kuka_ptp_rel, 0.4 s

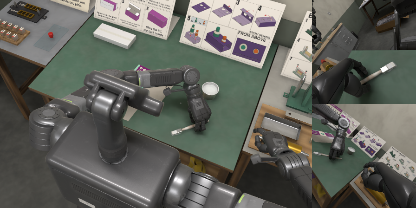R joints 19 105 -45 127 75 -10 20, 368 -344 948, 17 19 -97, 91 35 23, 0, tips 32 78 95, 29 110 121, 5 40 64, -10 38 59, -22 37 54. L joints 67 2 -79 53 101 -76 -88, 449 -87 817, 4 -4 -100, 65 76 0, 27, tips 15 -26 125, 24 -68 126, 6 -68 126, -10 -40 66, -22 -39 60. Torso joints 311. Base. Camera -301 -245 1976, 54 24 -81, 43 -90 1

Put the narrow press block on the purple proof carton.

R: PTP_REL {A1 0.01, A2 0.08, A3 0.07, A4 0.06, A5 0.08, A6 -0.02, A7 -0.01}
L: PTP_REL {A1 3.31, A2 3.57, A3 0.09, A4 8.17, A5 1.27, A6 1.57, A7 10.38}
L: GRIP(26.9)
